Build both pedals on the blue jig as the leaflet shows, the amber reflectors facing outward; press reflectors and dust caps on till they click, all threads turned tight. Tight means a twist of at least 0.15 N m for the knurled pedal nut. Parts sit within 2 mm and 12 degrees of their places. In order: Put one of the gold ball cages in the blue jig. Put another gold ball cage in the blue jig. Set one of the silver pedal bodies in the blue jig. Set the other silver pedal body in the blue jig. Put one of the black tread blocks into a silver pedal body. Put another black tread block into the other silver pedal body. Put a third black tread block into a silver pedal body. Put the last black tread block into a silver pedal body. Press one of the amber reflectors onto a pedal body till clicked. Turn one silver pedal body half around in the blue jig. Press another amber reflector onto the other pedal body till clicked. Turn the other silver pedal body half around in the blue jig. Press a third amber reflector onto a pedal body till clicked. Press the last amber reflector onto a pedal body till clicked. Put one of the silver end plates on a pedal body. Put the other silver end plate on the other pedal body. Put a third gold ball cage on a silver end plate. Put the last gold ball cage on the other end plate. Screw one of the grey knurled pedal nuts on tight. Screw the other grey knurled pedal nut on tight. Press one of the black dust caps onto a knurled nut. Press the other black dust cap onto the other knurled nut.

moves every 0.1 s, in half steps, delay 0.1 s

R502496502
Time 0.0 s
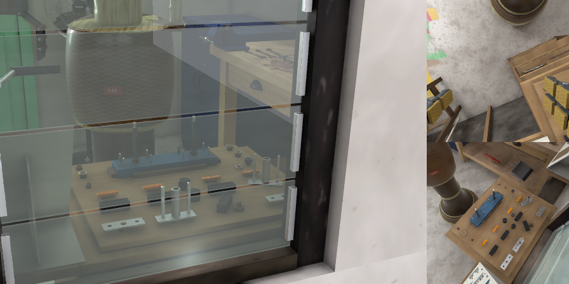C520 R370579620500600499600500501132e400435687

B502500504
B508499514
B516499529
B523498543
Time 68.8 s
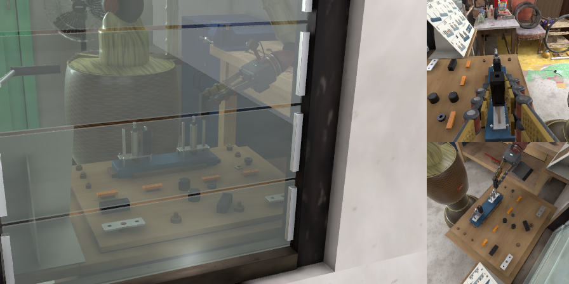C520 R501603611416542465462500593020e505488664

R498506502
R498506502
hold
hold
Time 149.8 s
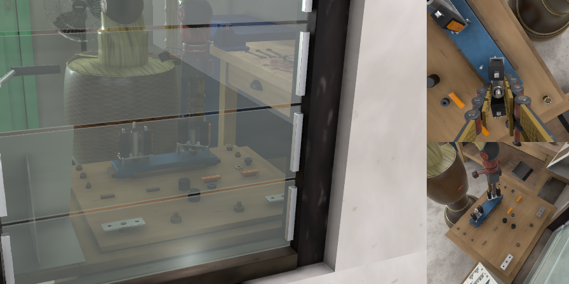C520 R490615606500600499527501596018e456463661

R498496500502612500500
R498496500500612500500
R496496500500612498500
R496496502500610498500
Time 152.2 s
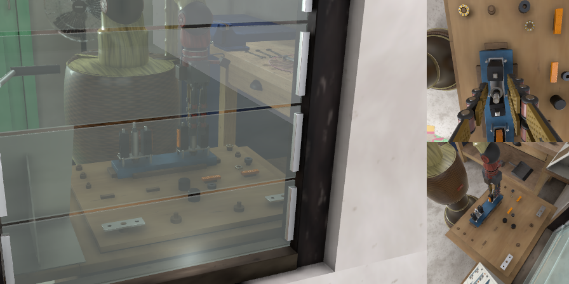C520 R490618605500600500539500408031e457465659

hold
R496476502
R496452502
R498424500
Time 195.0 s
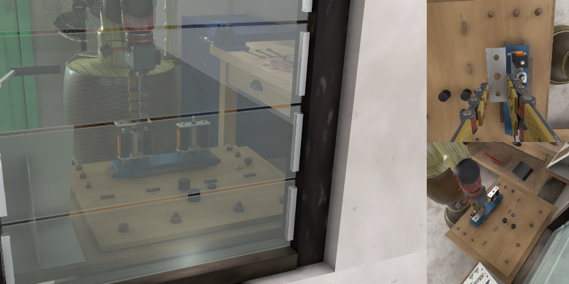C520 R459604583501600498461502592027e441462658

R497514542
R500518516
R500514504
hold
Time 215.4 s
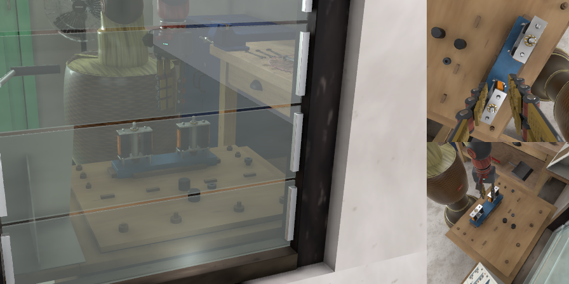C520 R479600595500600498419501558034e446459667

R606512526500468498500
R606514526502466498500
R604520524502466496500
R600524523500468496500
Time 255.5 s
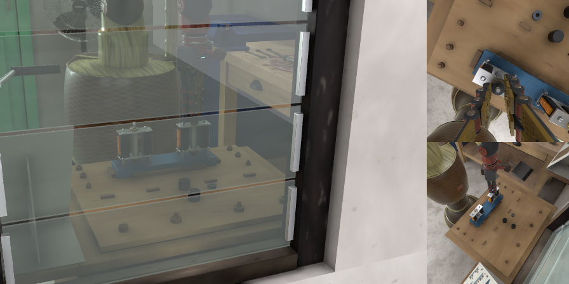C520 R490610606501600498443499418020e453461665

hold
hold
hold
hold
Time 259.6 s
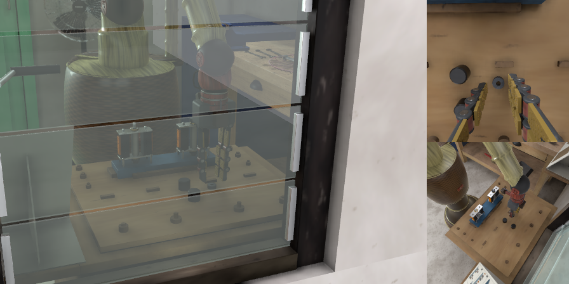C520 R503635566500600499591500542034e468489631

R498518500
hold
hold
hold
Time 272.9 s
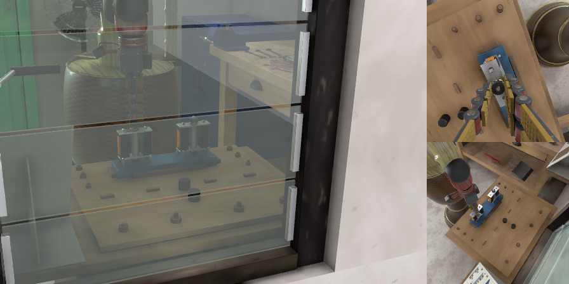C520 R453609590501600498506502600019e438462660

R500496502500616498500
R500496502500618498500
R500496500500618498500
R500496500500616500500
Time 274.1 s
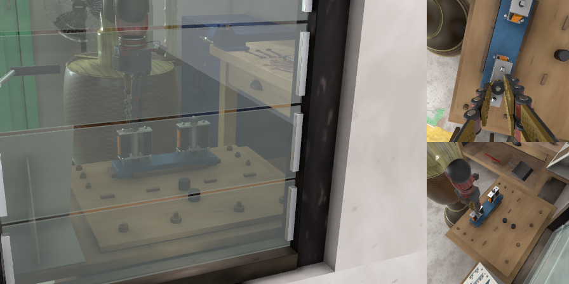C520 R453609590501600499557499418019e439462659

R498496500500616500500
R498496500500616500500
R498496500500616500500
R498496500500618500500
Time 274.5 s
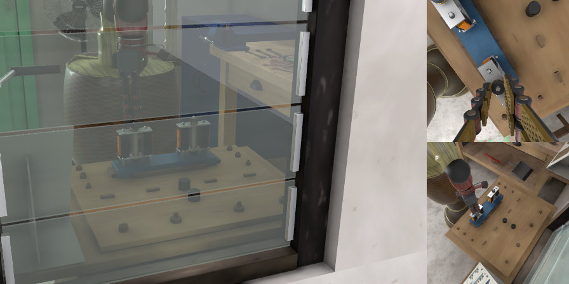C520 R453609590501600499479499402019e439462659

R498496500500618500500
R498496500500610500500
R498496500500570500500
R498496500500528500500
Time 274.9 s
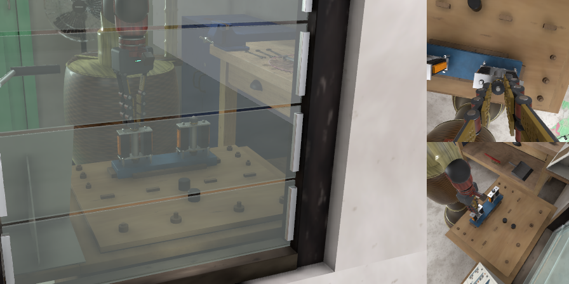C520 R453609590501600499415500448019e439462659

hold
hold
R498496500500500500510
R498496500500500500508
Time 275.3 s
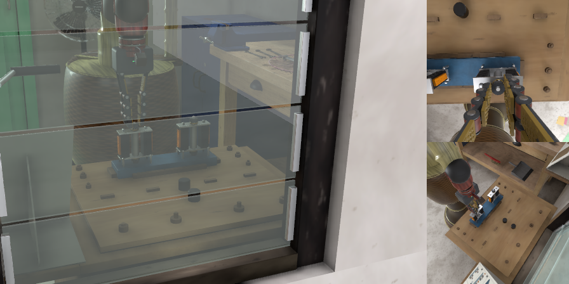C520 R453609590501600499409500459019e439462659

Re499508506
hold
hold
hold
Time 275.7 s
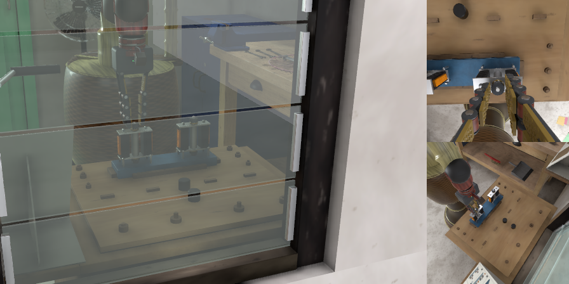C520 R453609590501600499409500460027e439463660

R498498504500492500500
R498498504500454500500
R500498502500410500500
R500498502500386500500
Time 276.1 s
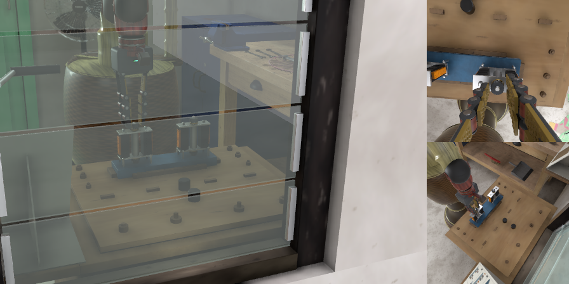C520 R453609590501600499419500442027e438463660

R500496502498382500500
R498496502498382500500
R498496502500382500500
R498498502500382500500
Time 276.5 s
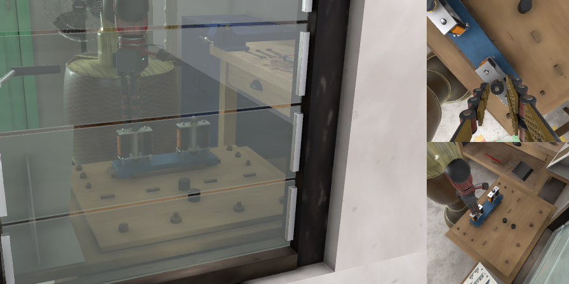C520 R453609590501600498488499401027e439462660

R500498502500382500500
R500498502500382500500
R498498502500382500500
R498496502500382500500
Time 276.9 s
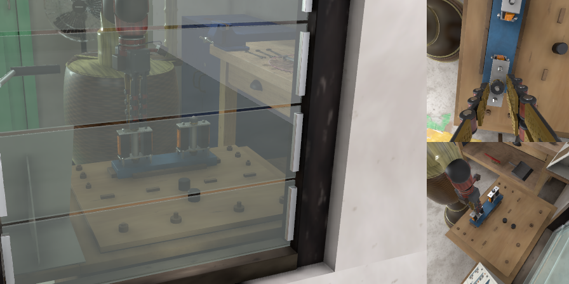C520 R453609590501600499566499425027e439463660

R498496502498382500500
R500496502498382500500
R500498502500382500500
R500498502500382502500
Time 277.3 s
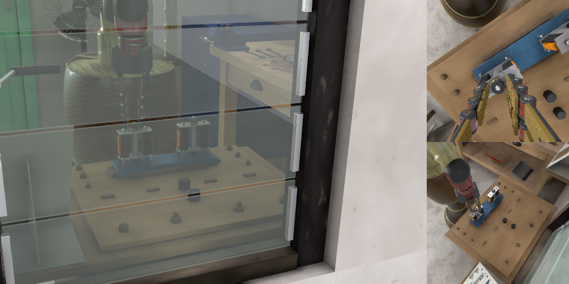C520 R453609590501600499600499498027e438462660

R498498502500382502500
R498496502498384500500
R498496502500384500500
R500498502500382500500
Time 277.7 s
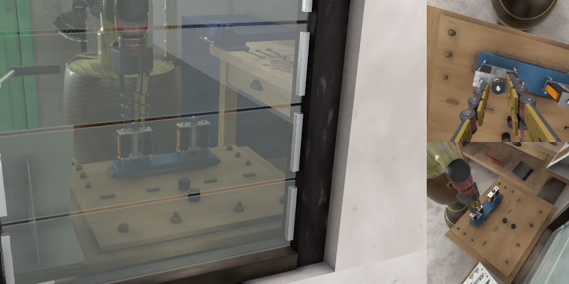C520 R453609590501600499569500572027e439462660

R500498502500382500500
R500498502498382500500
R498496502498382500500
R498496502500382500500
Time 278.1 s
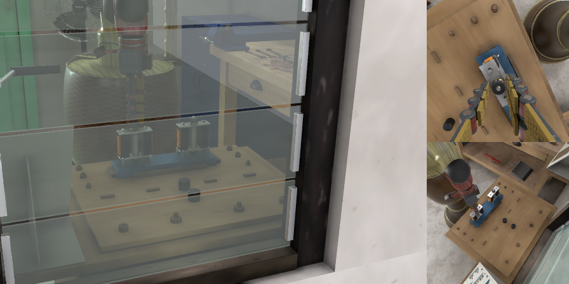C520 R453609590501600499493501600028e439462660

R498496502500382500500
R500498502500382500500
R500498502498382500500
R500496502498382500500
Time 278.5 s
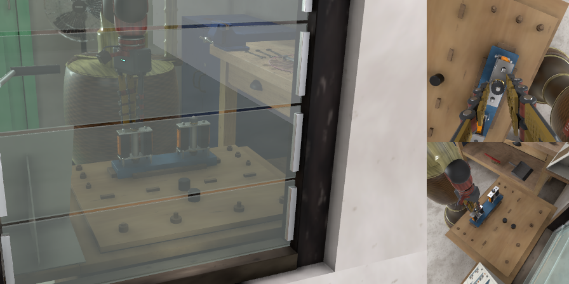C520 R453609590501600499422501562027e439462659

R498496502498390500500
R498496502500428500500
hold
R500498502500496500500
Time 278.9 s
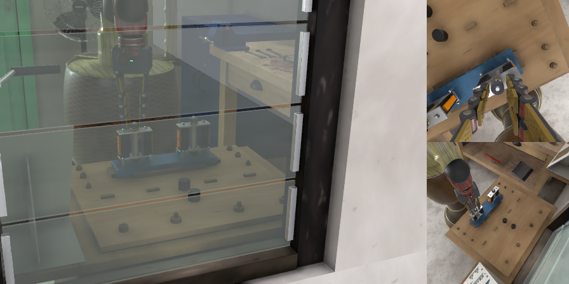C520 R453609590501600499400501504028e438462660

R500498502500500500472
hold
hold
hold
hold
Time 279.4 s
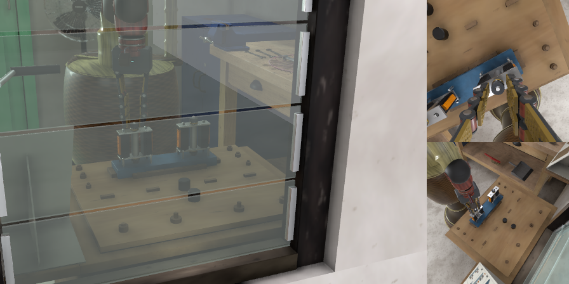C520 R453609590501600499400501504027e439462659

hold
hold
hold
hold
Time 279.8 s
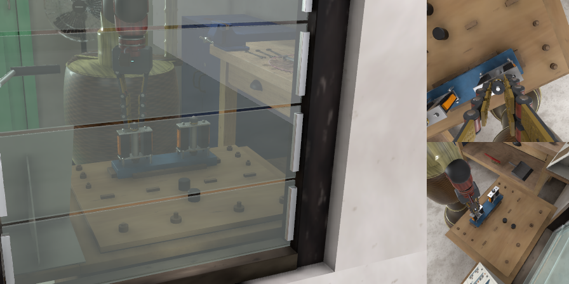C520 R453609590501600499400501504020e439462659

hold
R498496500498508500500
R498496500500546500500
R498496500500588500500
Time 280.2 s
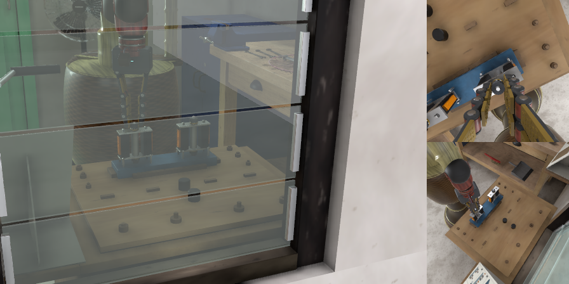C520 R453609590501600499400501508019e439462660

R498496500500612500500
R498496502500618500500
R498496502500618500500
R498496502500618500500
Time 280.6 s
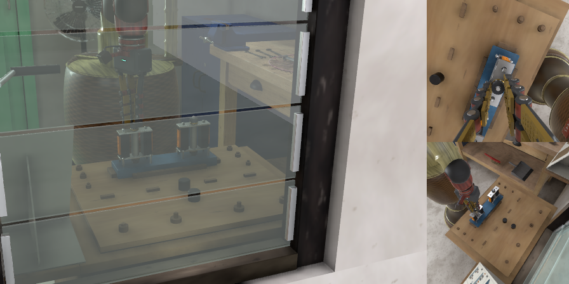C520 R453609590501600499435501576019e439462659

R498496502500618500500
R498496502500618500500
R498496502500618500500
R498496502500618498500
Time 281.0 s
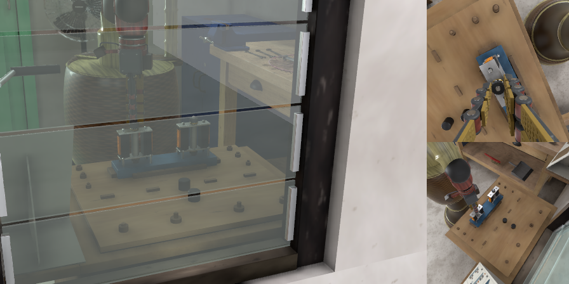C520 R453609590500600498512502599019e439462660

R498496502500618498500
R498496502502618498500
R500496502502618500500
R500496502502620500500
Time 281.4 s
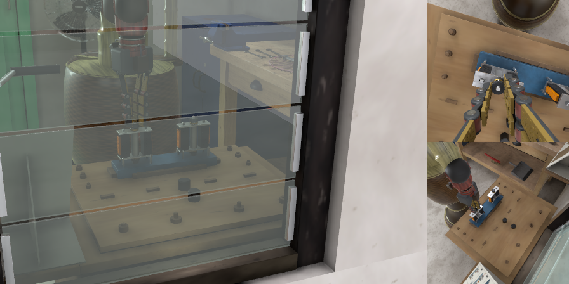C520 R453609590501600499581500558019e439462660

R500496502500620498500
R500496502500618498500
R500496500500618498500
R500496500500618498500
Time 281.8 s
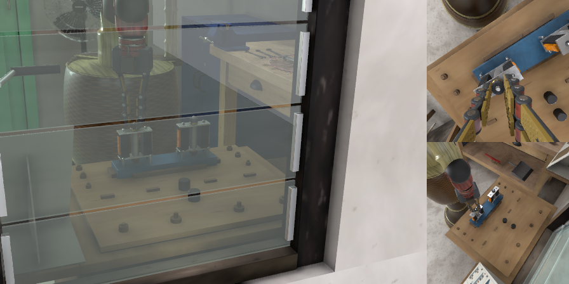C520 R453609590500600499598500479019e439462659

R500496500500618500500
R500496500500618500500
R500496500500618500500
R498496500498618500500
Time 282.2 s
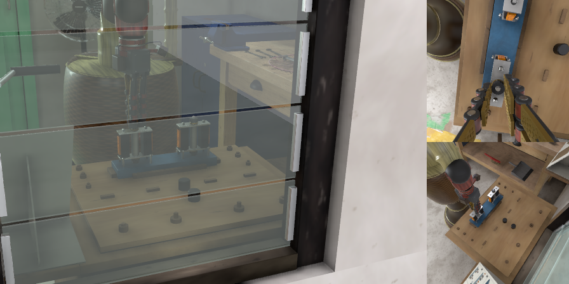C520 R453609590500600499550499413019e439462659

R498496500498618500500
R498496500500618500500
R498496500500618500500
R498496500500618500500
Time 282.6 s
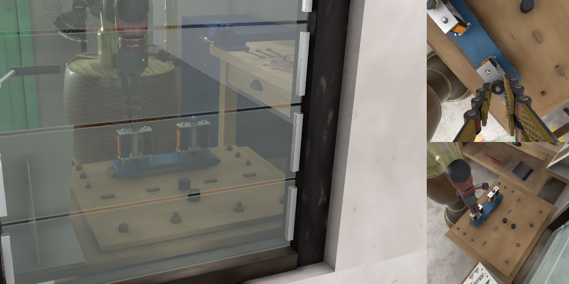C520 R453609590500600499469500405019e439462659

R498496500500618500500
R498496500500610500500
R498496500500572500500
R498496500498530500500
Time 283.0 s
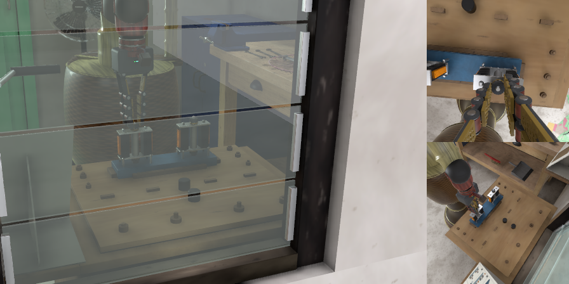C520 R453609590501600499411500454019e439462659

Re502512504
hold
hold
R498496500500500500510
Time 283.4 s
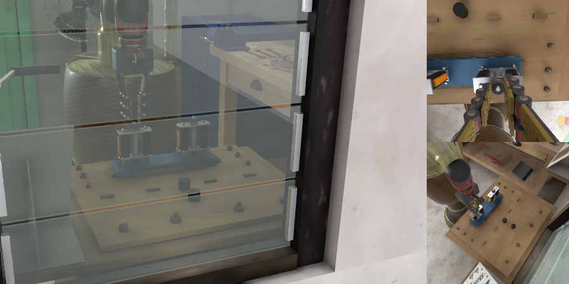C520 R453609590501600499408500460019e439463659

R498496500500500500508
hold
hold
hold
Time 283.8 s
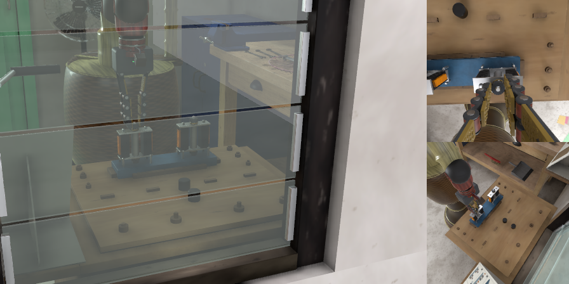C520 R453609590501600499408500460023e439463659

hold
R498498504500490500500
R498498504500452500500
R500498502500412500500
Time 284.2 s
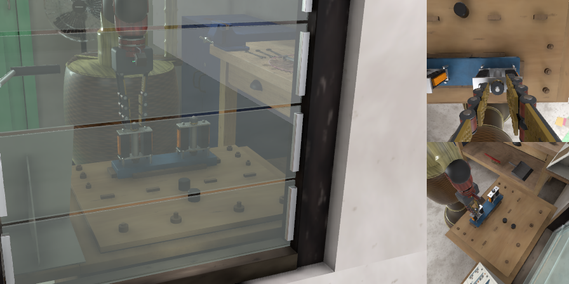C520 R453609590501600499411500455027e439463659

R500498502498388500500
R500498502498382500500
R498496504500382500500
R498496502500382500500
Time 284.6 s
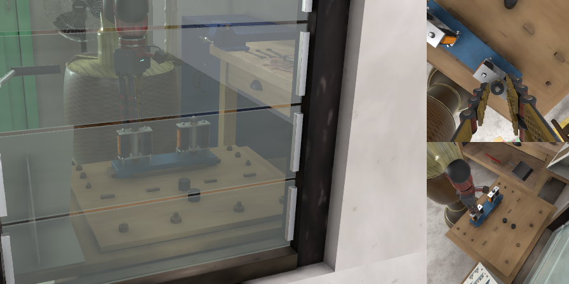C520 R453609590501600499468499405027e439463660

R498496502500382500500
R500498502500382500500
R500498502500382500500
R500498502500382500500
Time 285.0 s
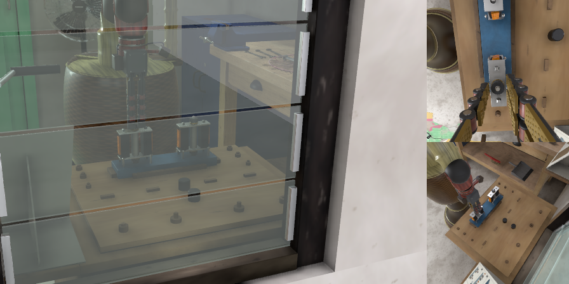C520 R453609590501600499548499412027e439462659

R498496502498382500500
R498496502498382500500
R498496502500382500500
R498498502500382502500
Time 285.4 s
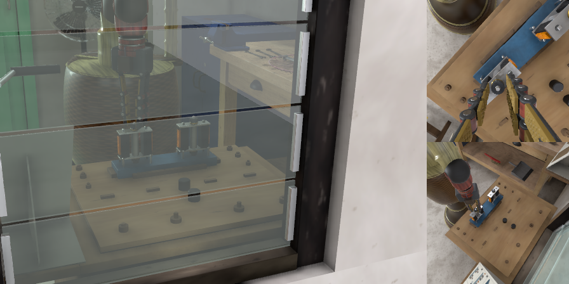C520 R453609590501600499597499477027e438462660

R500498500500382500500
R500498502500382500500
R500496502498382500500
R498496502498382500500
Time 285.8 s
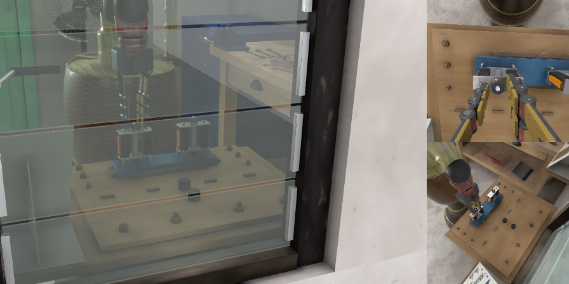C520 R453609590501600499583500556027e439463659

R498496502500382500500
R498498502500382500500
R500498500498382500500
R500496502498382500500
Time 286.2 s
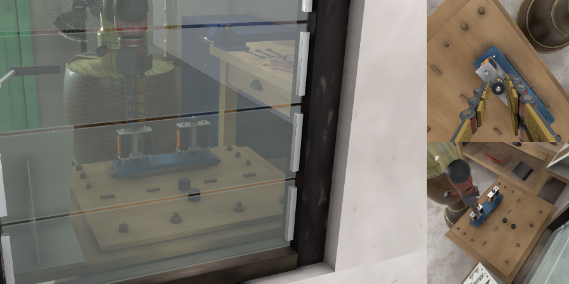C520 R453609590501600499514501599027e439462659

R500496502498382502500
R498496502500382502500
R498498502500382500500
R500498502500382500500
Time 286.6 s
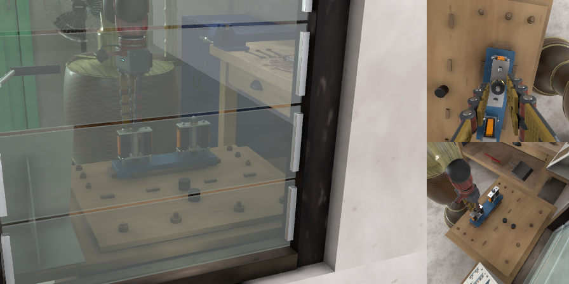C520 R453609590500600499436501577027e439462659

R500498502500382500500
R500496502500390500500
R498496502500428500500
R498496502498470500500
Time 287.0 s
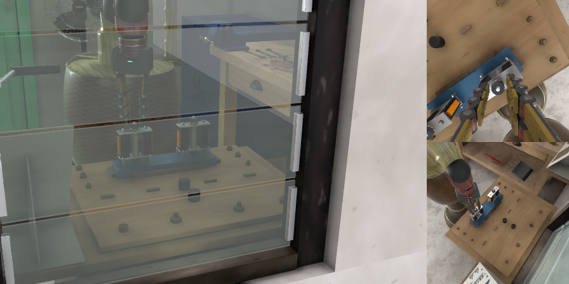C520 R453609590500600499400500509027e439462659

Re498512504
R500498502500500500472
R500498502
hold
